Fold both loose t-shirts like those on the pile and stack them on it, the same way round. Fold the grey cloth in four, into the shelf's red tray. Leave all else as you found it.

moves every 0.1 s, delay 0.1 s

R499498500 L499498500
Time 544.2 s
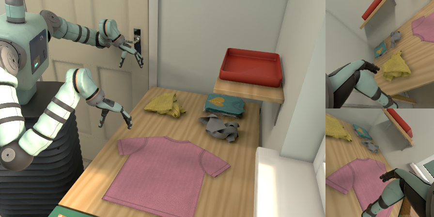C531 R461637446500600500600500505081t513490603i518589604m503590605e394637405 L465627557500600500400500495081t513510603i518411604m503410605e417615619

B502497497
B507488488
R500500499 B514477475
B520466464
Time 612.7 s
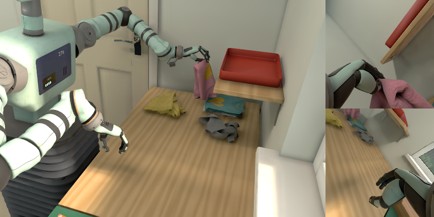C531 R464642421500600500600500505030t513518604i518561605m503561605e411602350 L554616550578562497438579503000t508462602i518456605m501452606e453579598

L512503507500493496500
L512502507500493496500
L513502507501492495500
L509501505500494496500
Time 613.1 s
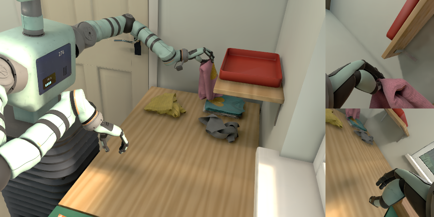C531 R464642421500600500600500505030t513518604i518561605m503561605e411602350 L561618554582557506443582496000t508462602i518456605m501452606e457587595

L503500502
hold
hold
hold
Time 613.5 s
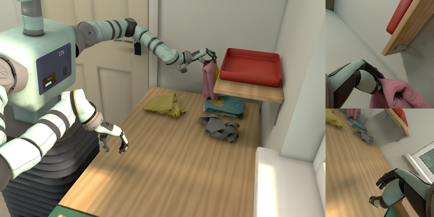C531 R464642421500600500600500505030t513518604i518561605m503561605e411602350 L563619555583554510446584493000t508462602i518456605m501452606e459591594

hold
L499498500
L499498501
hold
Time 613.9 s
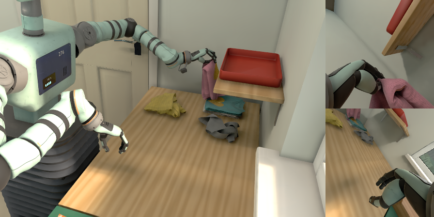C531 R464642421500600500600500505030t513518604i518561605m503561605e411602350 L563619555583555510446584493000t508462602i518456605m501452606e459591594

hold
hold
hold
hold
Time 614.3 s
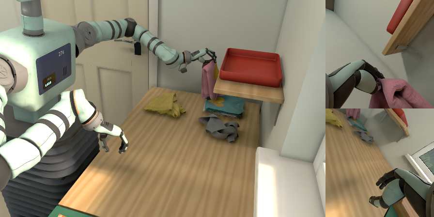C531 R464642421500600500600500505030t513518604i518561605m503561605e411602350 L563619556583554510446584493000t508462602i518456605m501452606e459591594

hold
hold
hold
hold
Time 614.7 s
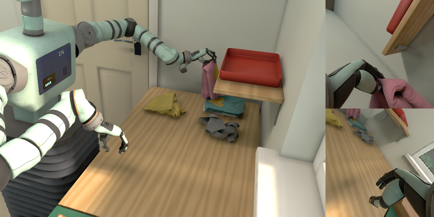C531 R464642421500600500600500505030t513518604i518561605m503561605e411602350 L563619556583555510446584493000t508462602i518456605m501452606e459591594

hold
hold
hold
hold
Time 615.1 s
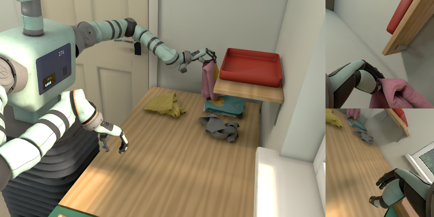C531 R464642421500600500600500505030t513518604i518561605m503561605e411602350 L563619556583555510446584493000t508462602i518456605m501452606e459591594

hold
hold
hold
hold
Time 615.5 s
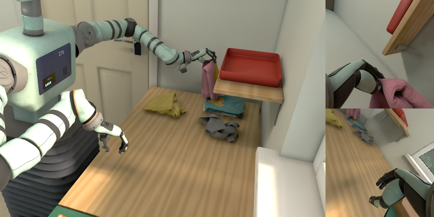C531 R464642421500600500600500505030t513518604i518561605m503561605e411602350 L563619556583555510446584493000t508462602i518456605m501452606e459591594

hold
hold
hold
hold
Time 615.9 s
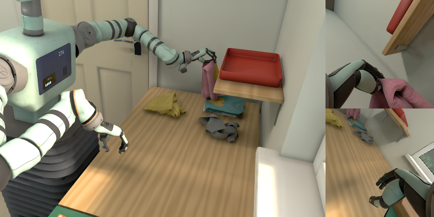C531 R464642421500600500600500505030t513518604i518561605m503561605e411602350 L563619556583555510446584493000t508462602i518456605m501452606e459591594

L497497500501503502500
L496496500501506505500
L496495500501507506500
L496495500501507505500
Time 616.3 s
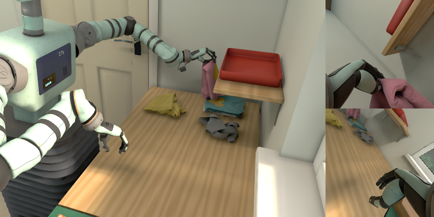C531 R464642421500600500600500505030t513518604i518561605m503561605e411602350 L563619556582557507443582496000t508462602i518456605m501452606e458588595

L496495500500507505500
L497495500500508506500
L497495500501508506500
L496495500501507505500
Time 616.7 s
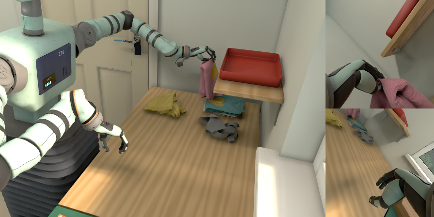C531 R464642421500600500600500505030t513518604i518561605m503561605e411602350 L562618556576564498436576504000t508462602i518456605m501452606e455582597

L496496499501507505500
L497496500501508505500
L497495500501508505500
L496495500501507506500
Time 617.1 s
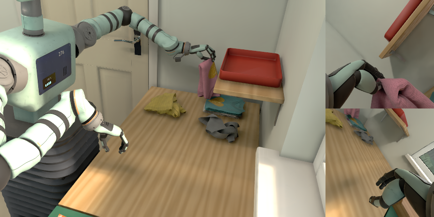C531 R464642421500600500600500505030t513518604i518561605m503561605e411602350 L561617555570570491431571513000t508462602i518456605m501452606e453577597

L496495500500507506500
L497495500500507505500
L497496500501507505500
L496496500501508505500
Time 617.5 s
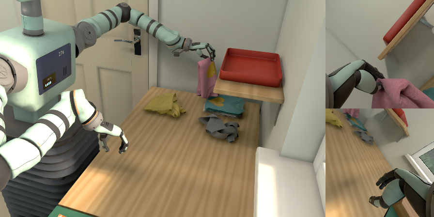C531 R464642421500600500600500505030t513518604i518561605m503561605e411602350 L559616555563576484427565521000t508462602i518456605m501452606e452573598

L496495500501508506500
L496496500501507506500
L497496499502506506500
L498497499504504507500
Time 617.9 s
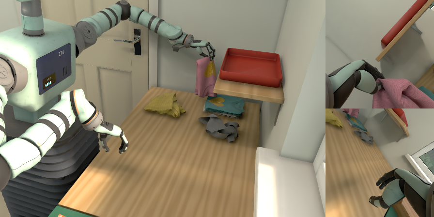C531 R464642421500600500600500505030t513518604i518561605m503561605e411602350 L558615555554582478424558531000t508462602i518456605m501452606e452570597

L498496501504503508500
L497496501505504508500e506487493
L497497501505504508500e505494495
L498498502505503509500
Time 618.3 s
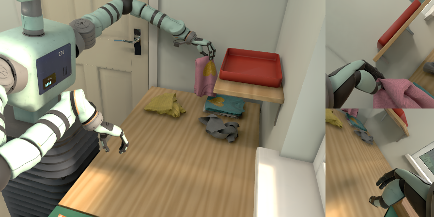C531 R464642421500600500600500505030t513518604i518561605m503561605e411602350 L557614555543588480421547539000t508462602i518456605m501452606e455563594

L498496501505503509500
L498496500505503508500
L498496499504504508500
L498496499504504508500
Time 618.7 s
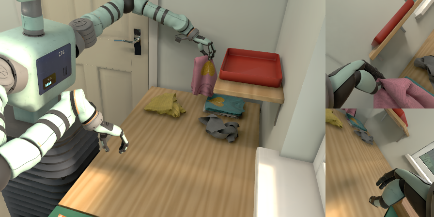C531 R464642421500600499600500505030t513518604i518561605m503561605e412602350 L557614556530594485417533546000t508462602i518456605m501452606e457561592

L498496499505503508500
L498497499505503508500
L501498501503500507500
L504499503502495505500
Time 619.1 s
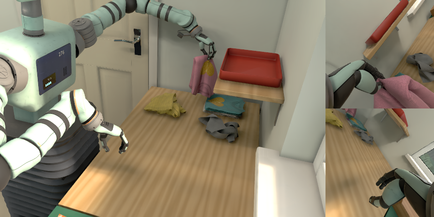C531 R464642421500600500600500505030t513518604i518561605m503561605e412602350 L556614556516598490417519552000t508462602i518456605m501452606e460561589

L505500503502492504500
L505499504502492504500
L506499504502492504500
L506500504503492504500
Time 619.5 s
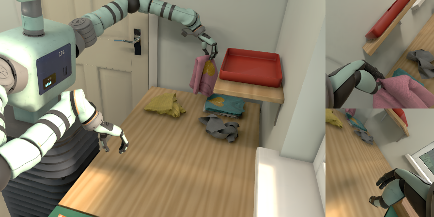C531 R464642421500600500600500505030t513518604i518561605m503561605e412602350 L558614558509599494411511544000t508462602i518456605m501452606e464560587

L505500504503492503500
L505500504502492503500
L506500503502492504500
L505500504502492504500
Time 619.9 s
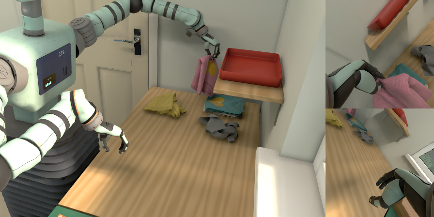C531 R464642421500600500600500505030t513518604i518561605m503561605e412602350 L561615560504600498406505533000t508462602i518456605m501452606e467559584

L503499502501494502500
hold
hold
hold
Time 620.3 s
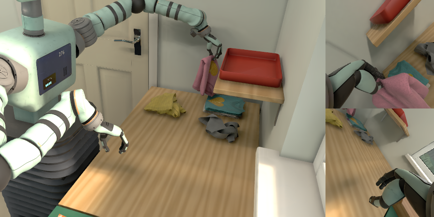C531 R464642421500600500600500505030t513518604i518561605m503561605e412602350 L563616561500600500403500525000t508462602i518456605m501452606e469559581

hold
hold
hold
hold
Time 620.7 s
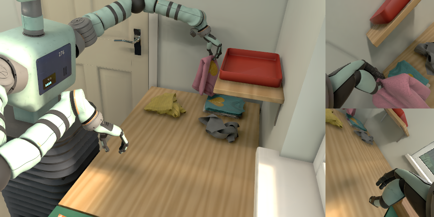C531 R464642421500600500600500505030t513518604i518561605m503561605e412602350 L563616561500600500403500525000t508462602i518456605m501452606e469559581

hold
hold
hold
hold
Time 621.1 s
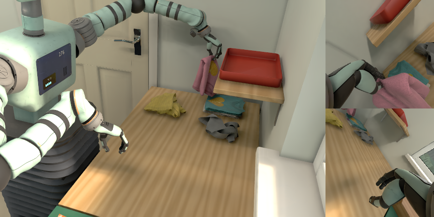C531 R464642421500600500600500505030t513518604i518561605m503561605e412602350 L563616561500600500403500525000t508462602i518456605m501452606e469559581

hold
hold
hold
hold
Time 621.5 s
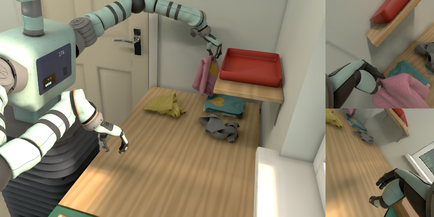C531 R464642421500600500600500505030t513518604i518561605m503561605e412602350 L563616561500600500403500525000t508462602i518456605m501452606e469559581

hold
hold
hold
hold
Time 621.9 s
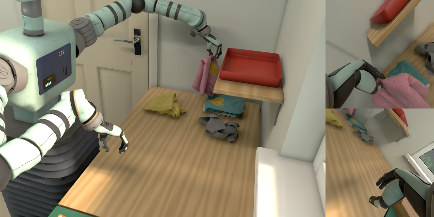C531 R464642421500600500600500505030t513518604i518561605m503561605e412602350 L563616561500600500403500525000t508462602i518456605m501452606e469559581

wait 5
L497498499 B501502500
L494498497 B502504500
L492499496 B504507499
L491499495 B506509499
